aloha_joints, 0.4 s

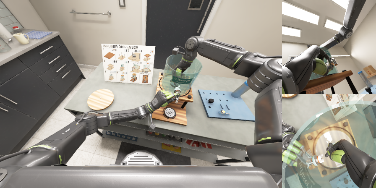R joints 95 37 -99 69 106 -89 11, 498 -227 183, -68 -11 -73, 66 36 -67, 0, tips 37 81 90, 21 52 124, 7 44 74, -10 40 66, -21 39 60. L joints 44 10 -89 75 47 54 -1, 414 -195 176, 33 -94 0, 1 0 -100, 5, tips 16 -34 123, 15 -63 125, 7 -46 62, -11 -43 55, -22 -41 50. Torso joints 457. Base. Head 0 52. Camera 99 -1 599, 62 0 -78, 0 -100 0
[0.772, 0.166, -1.547, 1.307, 0.816, 0.936, -0.019, 0.05, 0.016, -0.034, 0.123, 0.015, -0.063, 0.125, 0.007, -0.046, 0.062, -0.011, -0.043, 0.055, -0.022, -0.041, 0.050, 1.650, 0.644, -1.720, 1.207, 1.855, -1.556, 0.197, 0.00, 0.037, 0.081, 0.090, 0.021, 0.052, 0.124, 0.007, 0.044, 0.074, -0.010, 0.040, 0.066, -0.021, 0.039, 0.060, 0.457, 0.000, 0.000, 0.000, 0.001, 0.899]

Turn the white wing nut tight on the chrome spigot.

[0.773, 0.165, -1.548, 1.303, 0.818, 0.933, -0.015, 0.00, 0.019, -0.071, 0.105, 0.025, -0.019, 0.098, 0.006, -0.046, 0.061, -0.011, -0.043, 0.055, -0.022, -0.042, 0.050, 1.665, 0.671, -1.712, 1.215, 1.857, -1.580, 0.182, 0.00, 0.036, 0.083, 0.087, 0.020, 0.051, 0.124, 0.007, 0.044, 0.074, -0.010, 0.040, 0.066, -0.021, 0.039, 0.060, 0.457, 0.000, 0.000, 0.000, 0.000, 0.898]
